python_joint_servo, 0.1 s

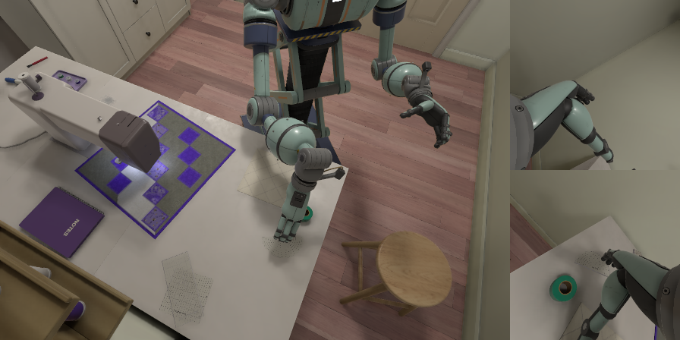R joints 47 12 -13 77 -5 -102 30, 658 -303 49, -21 -6 -98, 84 -52 -15, 96, tips 15 -37 106, 21 130 107, 4 130 108, -12 130 105. L joints 9 15 -13 124 17 -30 97, 567 98 214, 49 -86 13, -87 -50 -2, 96, tips 15 12 123, 21 -106 124, 4 -106 125, -13 -107 122. Torso joints 304. Camera 867 -471 794, -45 12 -89, 26 96 0
right.servo_j([0.825, 0.215, -0.231, 1.346, -0.082, -1.787, 0.522])
right.gripper.move(0.096)
right.move_thumb(0.015, -0.037, 0.106)
right.move_index(0.021, 0.130, 0.107)
right.move_middle(0.004, 0.130, 0.108)
right.move_ring(-0.012, 0.130, 0.105)
left.servo_j([0.155, 0.270, -0.235, 2.164, 0.304, -0.523, 1.691])
left.gripper.move(0.096)
left.move_thumb(0.015, 0.012, 0.123)
left.move_index(0.021, -0.106, 0.124)
left.move_middle(0.004, -0.106, 0.125)
left.move_ring(-0.013, -0.107, 0.122)
torso.move(0.304)

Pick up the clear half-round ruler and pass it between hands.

right.servo_j([0.814, 0.208, -0.234, 1.323, -0.087, -1.757, 0.533])
right.move_thumb(0.014, -0.036, 0.106)
right.move_ring(-0.012, 0.131, 0.104)
